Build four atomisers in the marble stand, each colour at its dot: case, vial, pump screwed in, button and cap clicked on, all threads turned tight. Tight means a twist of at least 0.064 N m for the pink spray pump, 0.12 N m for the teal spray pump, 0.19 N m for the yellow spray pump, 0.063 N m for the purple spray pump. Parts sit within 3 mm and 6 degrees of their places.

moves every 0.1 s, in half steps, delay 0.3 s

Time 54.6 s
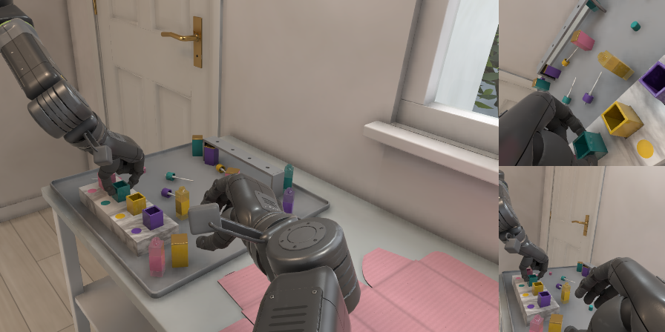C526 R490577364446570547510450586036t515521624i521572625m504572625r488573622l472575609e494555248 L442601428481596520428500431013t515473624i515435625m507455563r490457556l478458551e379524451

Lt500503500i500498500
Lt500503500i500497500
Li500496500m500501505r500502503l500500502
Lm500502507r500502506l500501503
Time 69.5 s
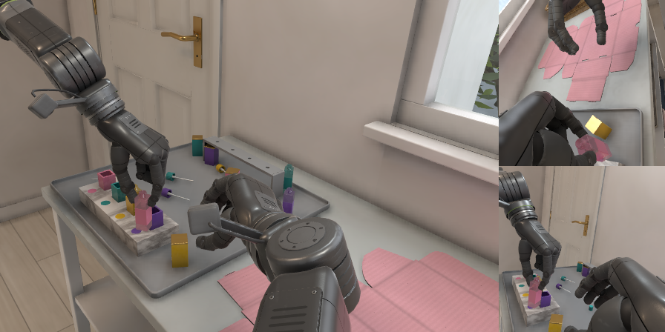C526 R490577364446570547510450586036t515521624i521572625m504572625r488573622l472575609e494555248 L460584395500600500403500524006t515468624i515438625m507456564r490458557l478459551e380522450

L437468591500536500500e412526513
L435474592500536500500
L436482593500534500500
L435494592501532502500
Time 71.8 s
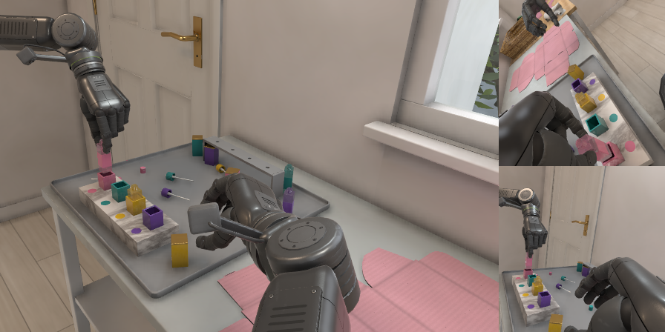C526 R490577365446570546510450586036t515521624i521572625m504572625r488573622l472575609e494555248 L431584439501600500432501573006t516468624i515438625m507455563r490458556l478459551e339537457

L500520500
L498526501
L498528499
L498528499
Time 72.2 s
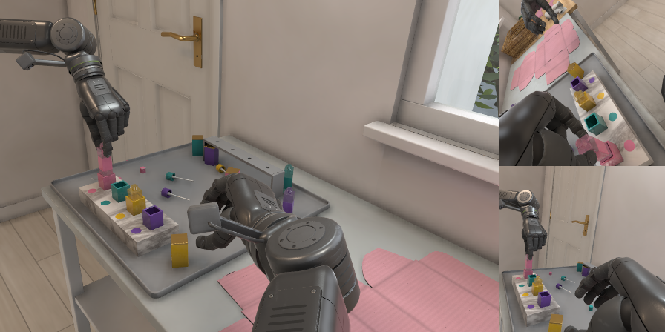C526 R490577365446570546510450586036t515521624i521572625m504572625r488573622l472575609e494555248 L431586439502600500431501573006t516468624i515438625m507455563r490458556l478459551e339538457

L498528499
L498524499
L498518501
L498508501
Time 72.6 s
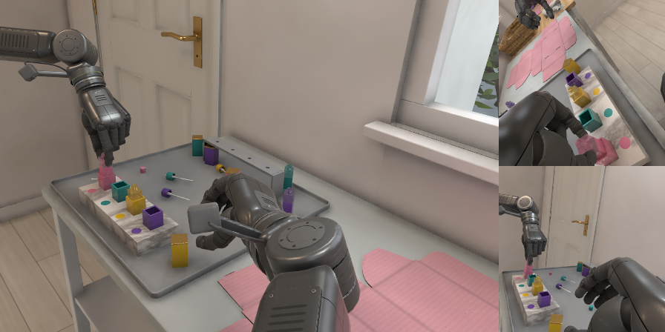C526 R490577365446570546510450586036t515521624i521572625m504572625r488573622l472575609e494555248 L431592439502600500431501573006t516468624i515438625m507455563r490458556l478459551e339540457

hold
hold
L498498499
hold
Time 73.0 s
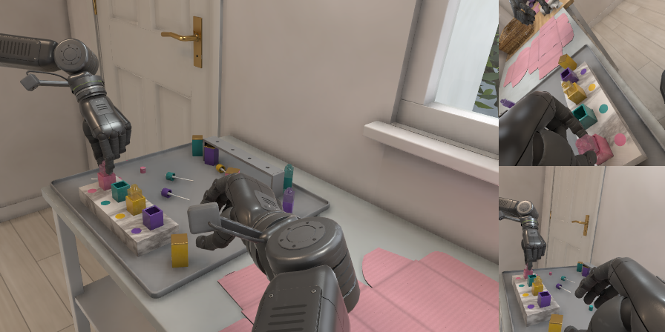C526 R490577365446570546510450586036t515521624i521572625m504572625r488573622l472575609e494555248 L431596439502600500431501573006t516468624i515438625m507455563r490458556l478459551e339542457

hold
hold
L499498498
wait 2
Lt501493498i501506498
Lt500501500i500501500
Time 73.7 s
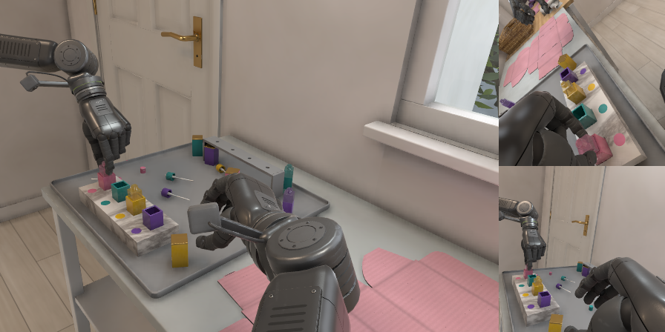C526 R490577365446570546510450586036t515521624i521572625m504572625r488573622l472575609e494555248 L431596439502600500431501573006t516468624i515438625m507455563r490458556l478459551e339542457

Li500499500
Lt500501500i500499500
Lt500502500i500498500
Lt500503500i500497500
Lt500503500i500497500
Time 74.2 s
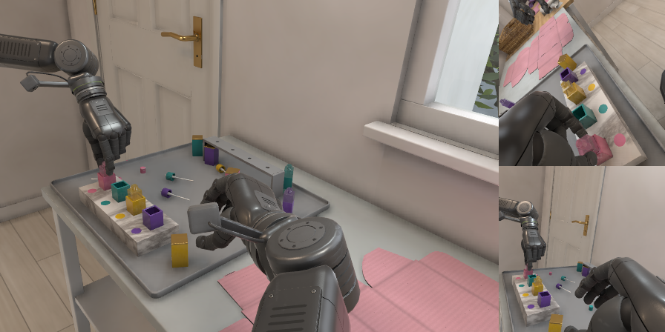C526 R490577365446570546510450586036t515521624i521572625m504572625r488573622l472575609e494555248 L431596439502600500431501573008t516469624i515437625m507455563r490458556l478459551e339542457

Lt500503500m500501502r500501502l500501501
Lm500501506r500501504l500501503
Li500499500m500502507l500501503
L501488498t500502500i500498500m500501507r500501506l501501505
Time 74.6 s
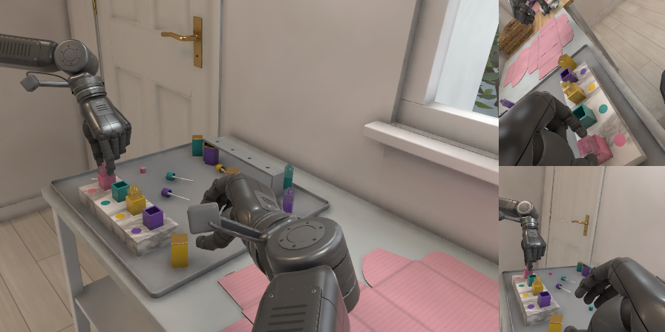C526 R490577365446570546510450586036t515521624i521572625m504572625r488573622l472575609e494555248 L431596439502600500431501573013t515472624i515433625m507455563r490458556l478459551e339542457

L507468496m500500505e504482501
L531456492503496497500m500500502r500501505l500500503
L564462485507490494500m499500502r500500502l500500502
L596474479510486491500r500500502l500500502
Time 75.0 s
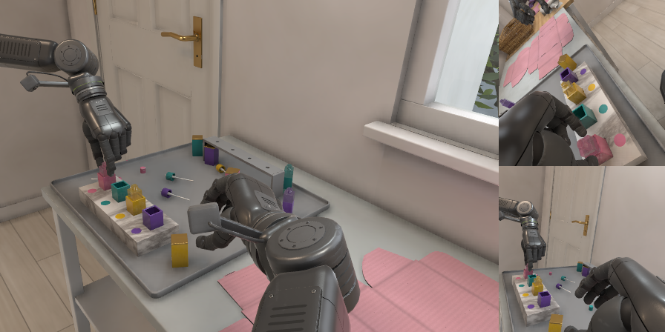C526 R490577365446570546510450586036t515521624i521572625m504572625r488573622l472575609e494555248 L431596439502600500431501573015t515474624i515432625m507457569r490459560l478460554e339542457

L609484475511482489500
L611488475515482486500m500499501e588476497
L613490474517480485500e593472492
L611492475517480487500e595470485
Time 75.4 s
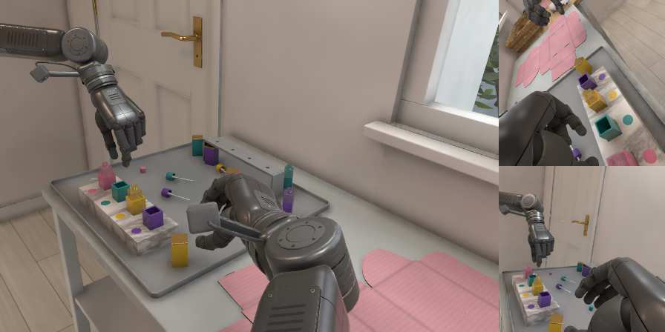C526 R490577365446570546510450586036t515521624i521572625m504572625r488573622l472575609e494555248 L442589437505600504428501569017t515475624i515431625m506457573r490460565l479461558e348538458

L612494477517480487500e596472479
L614496476517480487500
L614498476517480487500
L614500476518478489500
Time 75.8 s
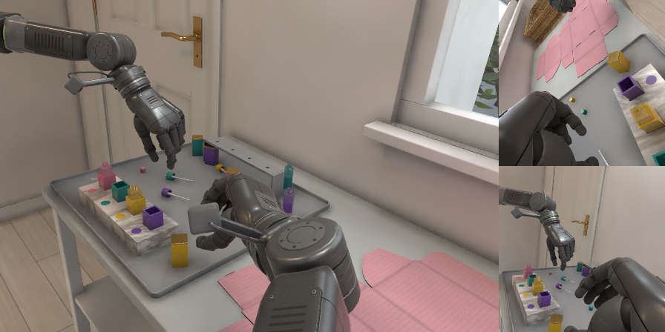C526 R490577364446570546510450586036t515521624i521572625m504572625r488573622l472575609e494555248 L464588432511598515420500559017t515475624i515430625m506456574r490460566l479460559e365534456

L612502477520478489500
L614502476520480491500e609488436
L612504477518482491500e607496428
L610506479516482492500e603508421
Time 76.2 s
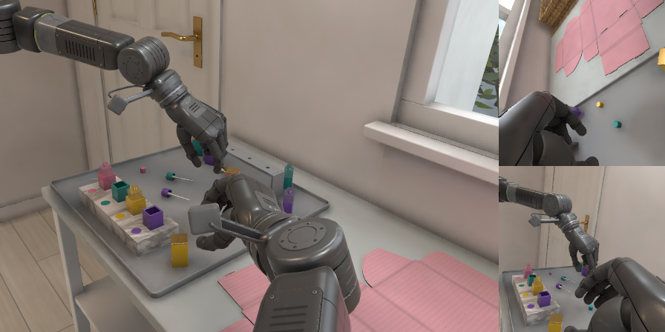C526 R490577364446570546510450586036t515521624i521572625m504572625r488573622l472575609e494555248 L487587428515595527412500548017t515475624i515430625m506456574r490460566l479460559e385529450

L605510483516484492500e598520416
L590512487515486494500e581532423
L566516491511490495500e559544441
L539514498e536540464
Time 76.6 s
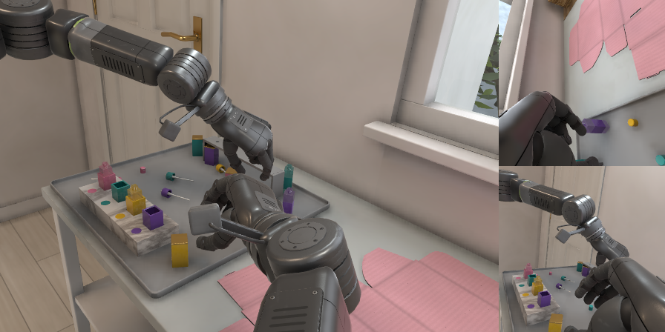C526 R490577364446570546510450586036t515521624i521572625m504572625r488573622l472575609e494555248 L508588424515590540407500537017t515475624i515430625m506456574r490460566l479460559e405529437

hold
L501500502
hold
hold
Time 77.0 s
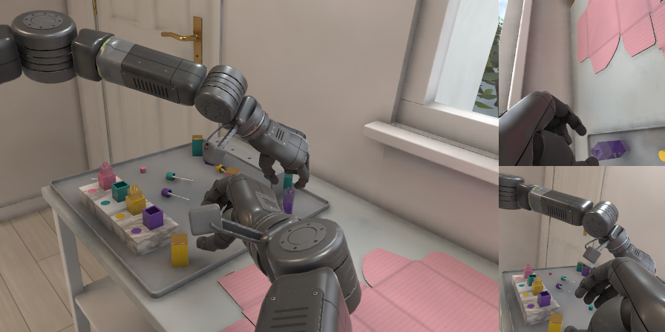C526 R490577364446570547510450586036t515521624i521572625m504572625r488573622l472575609e494555248 L523591422515587547405500530017t515475624i515430625m506456574r490460566l479460559e418535425

hold
hold
L496498501500498500500
L497498503
hold
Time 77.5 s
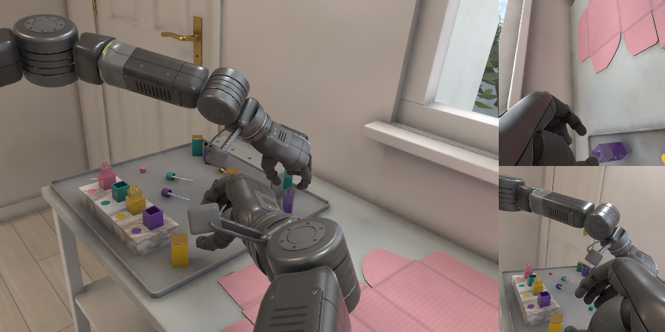C526 R490577364446570547510450586036t515521624i521572625m504572625r488573622l472575609e494555248 L523592422515587547405500530017t515475624i515430625m506456574r490460566l479460559e418536425

hold
hold
L500514508e504524499
L503532518e504544499
L502542524e504556499
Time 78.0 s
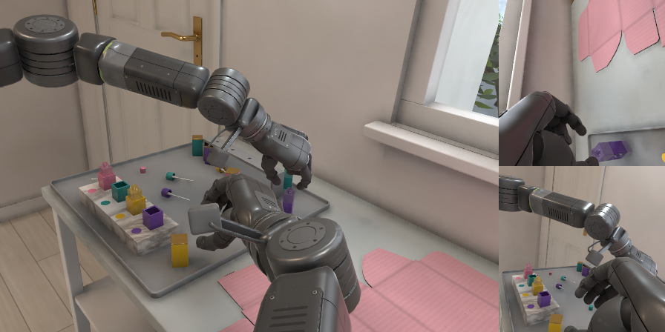C526 R490577364446570547510450586036t515521624i521572625m504572625r488573622l472575609e494555248 L523592423515587547404500529017t515475624i515430625m506456574r490460566l479460559e418536424

L504534522e503548495
L502526516e502540493
L501520510e502530493
L498510507
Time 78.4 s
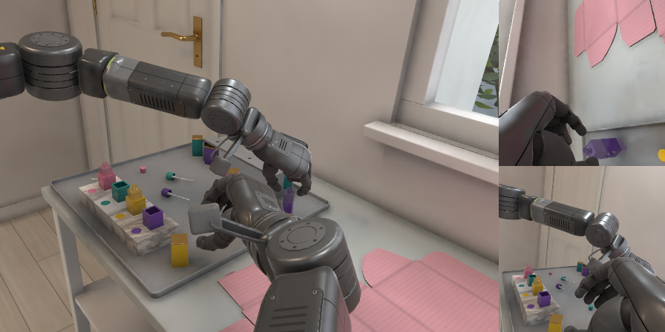C526 R490577364446570547510450586036t515521624i521572625m504572625r488573622l472575609e494555248 L524598426515587547404500529017t515475624i515430625m506456574r490460566l479460559e418542425

hold
hold
L498498501t500498500i500503500
Lt500496500i500505500
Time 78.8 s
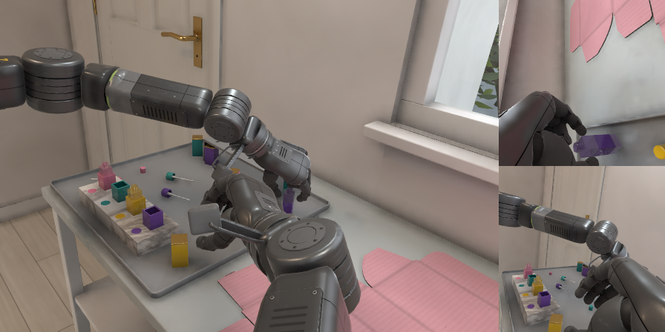C526 R490577364446570547510450586036t515521624i521572625m504572625r488573622l472575609e494555248 L525601428515587547404500529017t515475624i515430625m506456574r490460566l479460559e418548424

Lt500496500i500505500
Lt500496500i500505500
Lt500496500i500505500
Li500506500
Lt499500500i500502499
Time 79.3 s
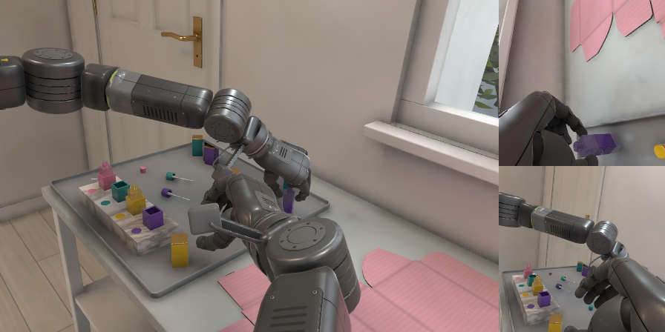C526 R490577364446570547510450586036t515521624i521572625m504572625r488573622l472575609e494555248 L525602428515587547404500529013t515473624i516434626m506456574r490460566l479460559e418548424

Lt500495499i501506498m500500499r500500499
Lt501489496i502511496m500500497r500500497l500500498
Lt502485495i502513495l501500497
Li502513496m500500497r500500497
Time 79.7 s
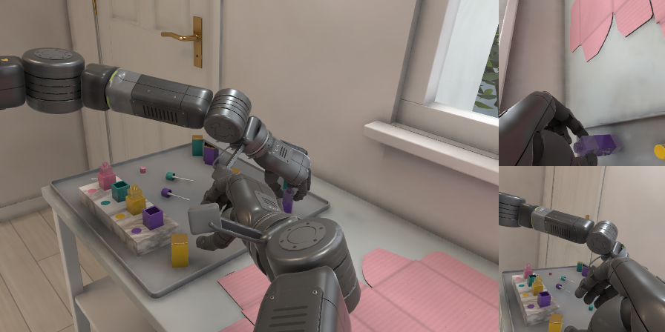C526 R490577364446570547510450586036t515521624i521572625m504572625r488573622l472575609e494555248 L525602428515587547404500529009t515471625i515438626m506456574r490460566l479460559e418548424

Lm500500497r500500497l501499498
Lm500500497r500500497l500500498
Lm500500497r500500497l500500498
hold
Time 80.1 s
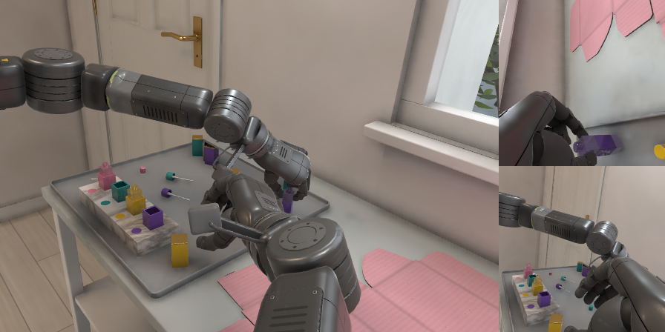C526 R490577364446570547510450586036t515521624i521572625m504572625r488573622l472575609e494555248 L525602428515587547404500529007t515469624i516439625m506456571r490460563l479460557e418548424

Lm500500497r500499497l500499498
L493486498
L486468495500502500500m500500497l500499498e491498513
L466452490500508500500m500500497r499499498l500499498e472492536
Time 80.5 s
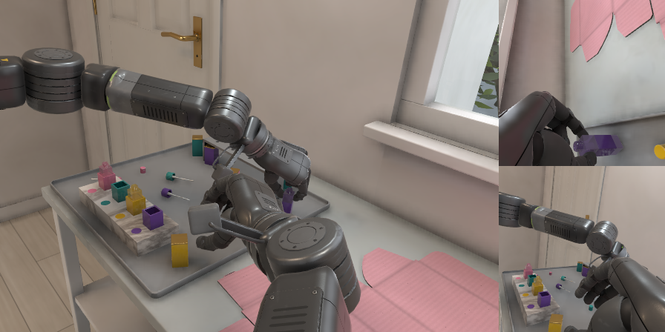C526 R490577364446570547510450586036t515521624i521572625m504572625r488573622l472575609e494555248 L525602428515587547404500529006t515469624i516439625m506456567r490460559l479460554e418548424

L435450480500514500500
L410454472500520500500
L396460465500522500500i502514495m500499499r500498499
L391466465500524500500
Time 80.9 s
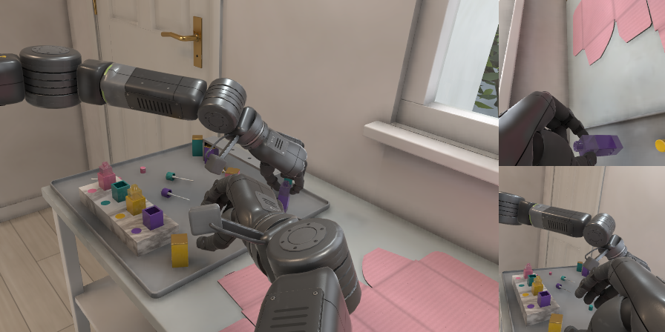C526 R490577364446570547510450586036t515521624i521572625m504572625r488573622l472575609e494555248 L521596426516587547405500532006t515469624i516439625m506456564r490459557l478458551e416547427

L393470462500524500500
L391470463501526502500e420480550
L391474463499526502500e422478543
L389476463499526502500
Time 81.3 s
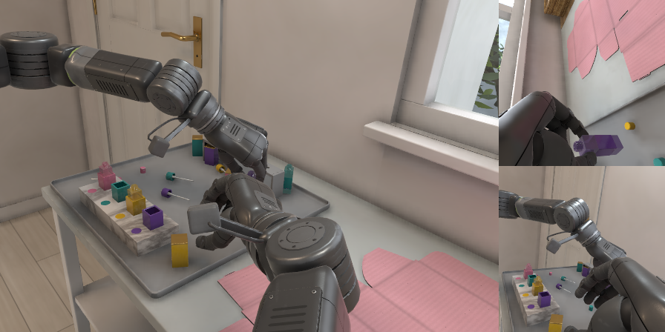C526 R490577364446570547510450586036t515521624i521572625m504572625r488573622l472575609e494555248 L503589420524586545411501546007t515469624i516439625m506455562r490457556l478458551e401544442

L389480463499526502500
L391482465499524502500
L398488465499522502500
L413496469498518501500
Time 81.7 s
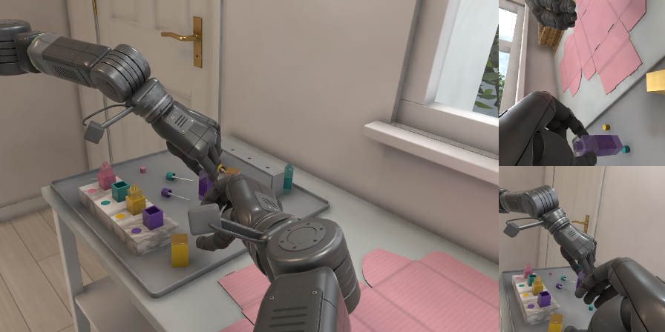C526 R490577364446570547510450586036t515521624i521572625m504572625r488573622l472575609e494555248 L482584413531586540420500560007t515469624i516439625m506455562r490457556l478458551e386541451

L434506476498514501500e453498510
L459510486
L480506495501504502500
hold
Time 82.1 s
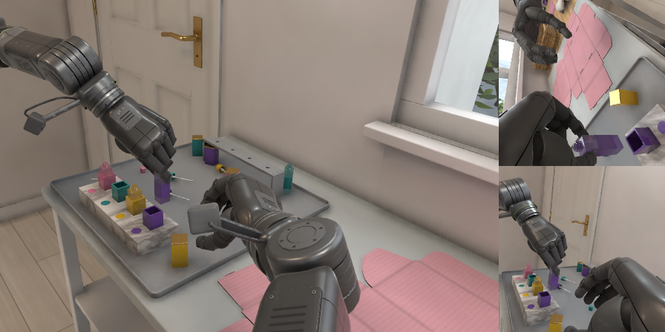C526 R490577364446570547510450586036t515521624i521572625m504572625r488573622l472575609e494555248 L465582407536586536429500570007t515469624i516439625m506455562r490457556l478458551e372540456

hold
hold
L498502499497498495500
L498506501494496491500
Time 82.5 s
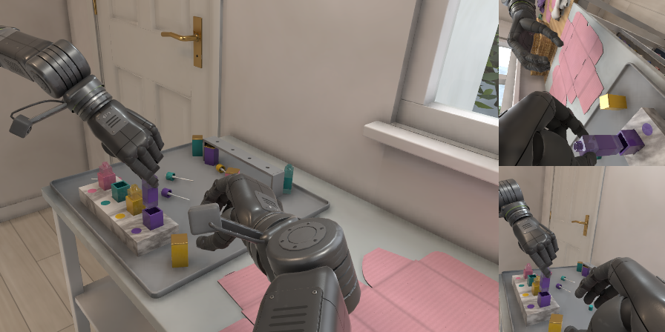C526 R490577364446570547510450586036t515521624i521572625m504572625r488573622l472575609e494555248 L461584406536587535431500572007t515469624i516439625m506455562r490457556l478458551e368540456

L498510501494496491500t503487497
L498508501
L498508499
L498510499
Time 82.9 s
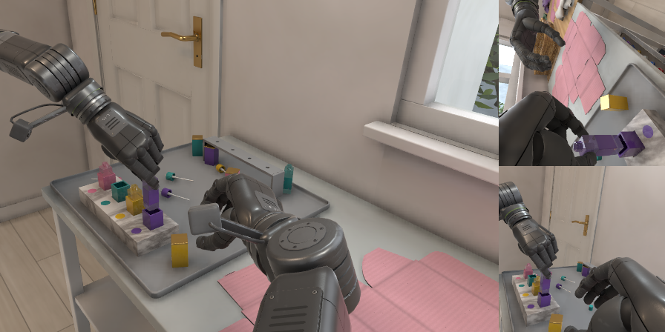C526 R490577364446570547510450586036t515521624i521572625m504572625r488573622l472575609e494555248 L461585405538586533430504571007t515469624i516439625m506455562r490457556l478458551e367542457

L498516501
L496526501
L496536501
L496542501501500502500
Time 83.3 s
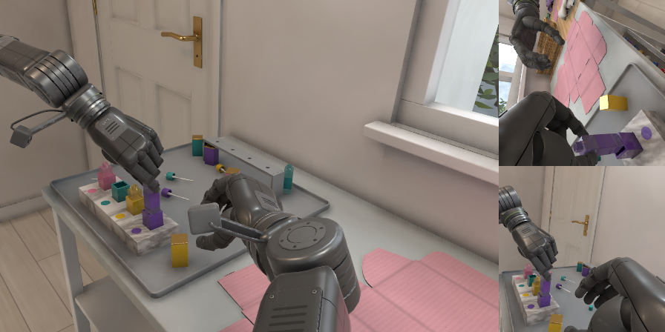C526 R490577364446570547510450586036t515521624i521572625m504572625r488573622l472575609e494555248 L462586405539586533430505571007t516469624i516439625m506455562r490457556l478458551e366544457

L496542501
L496538501
L496534501
L495534503t502486496
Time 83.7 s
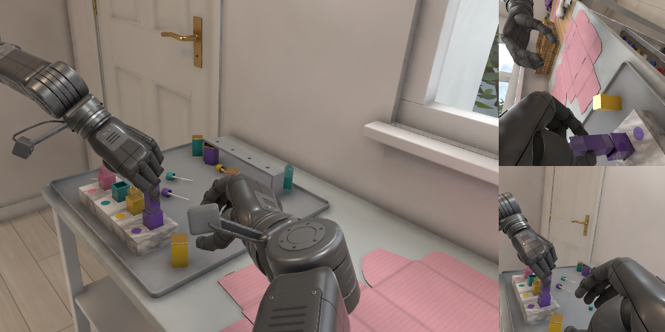C526 R490577364446570547510450586036t515521624i521572625m504572625r488573622l472575609e494555248 L462591405540586533430505571007t515469624i516439625m506455562r490457556l478458551e366547457

hold
hold
hold
L498494501
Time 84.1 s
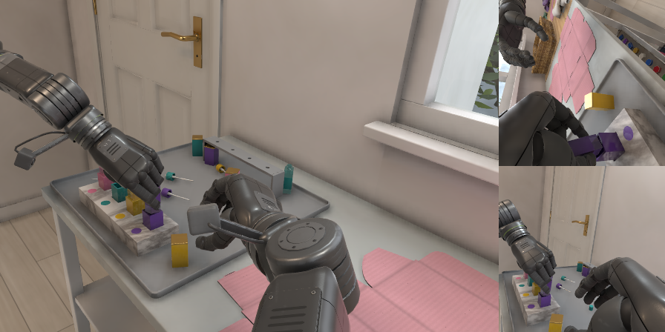C526 R490577364446570546510450586036t515521624i521572625m504572625r488573622l472575609e494555248 L462595405540585533430505571008t513470624i516440625m506455562r490457556l478458551e366550456

L498478501
L498466501
L498460501
L498458501
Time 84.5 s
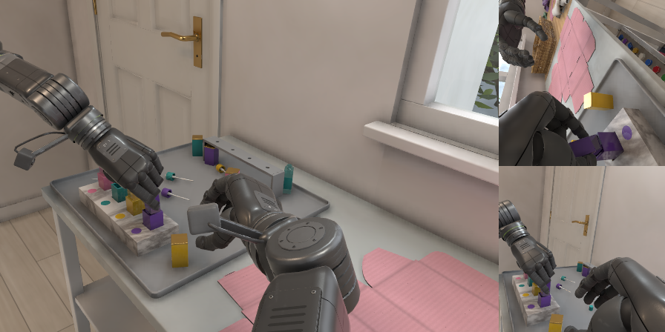C526 R490577364446570547510450586036t515521624i521572625m504572625r488573622l472575609e494555248 L461595405539586533430505571008t514471624i516440625m506455562r490457555l478458551e366550456

L498460501501498502500
L498478499499492513500
L499496498499486521500e537470492
L499504496500488516500
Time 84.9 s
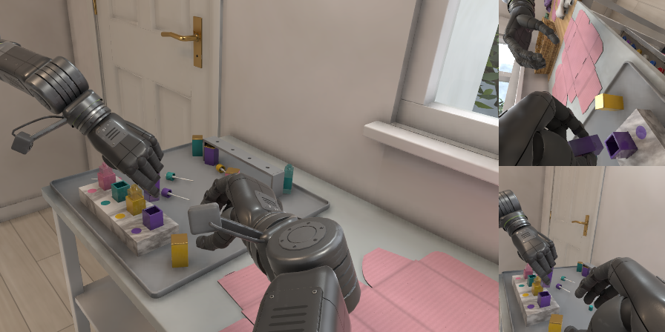C526 R490577364446570547510450586036t515521624i521572625m504572625r488573622l472575609e494555248 L461588405539586533430505571008t514470624i517440625m506455562r490457556l478458551e366546457

hold
L496498499
L496496501500500500500
hold
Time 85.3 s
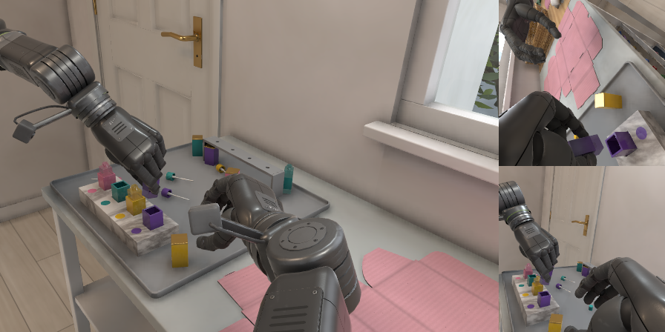C526 R490577364446570547510450586036t515521624i521572625m504572625r488573622l472575609e494555248 L461587405528589535425498566008t514470624i517440625m506455562r490457556l478458551e371541456

hold
L498498501502500493500
L498498501503502489500
L498500501504502491500
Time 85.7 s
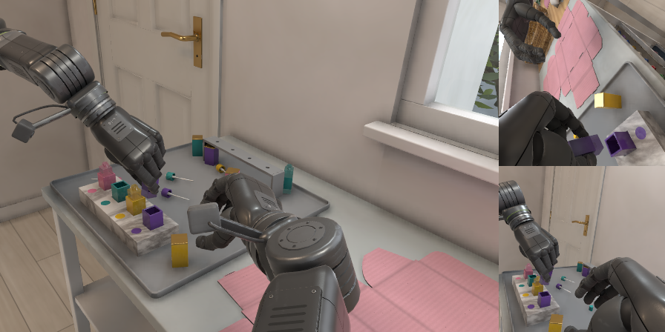C526 R490577364446570547510450586036t515521624i521572625m504572625r488573622l472575609e494555248 L461587405528589535425497566008t514470624i517440625m506455562r490457556l478458551e371541456

L498502501
L498506499
L498510499
L498516499
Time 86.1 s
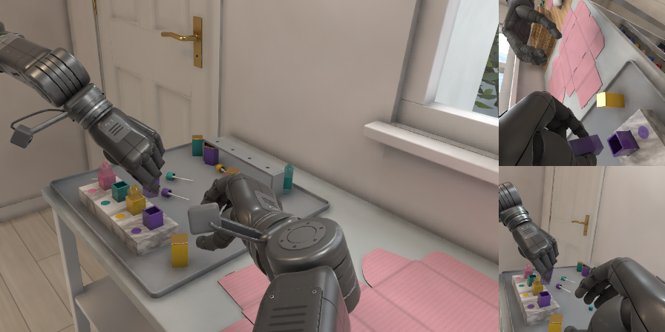C526 R490577364446570547510450586036t515521624i521572625m504572625r488573622l472575609e494555248 L462587405533587537425500566008t514470624i517440625m506455562r490457556l478458551e370542456

L498524501
L498528501
L498528501
L496528499
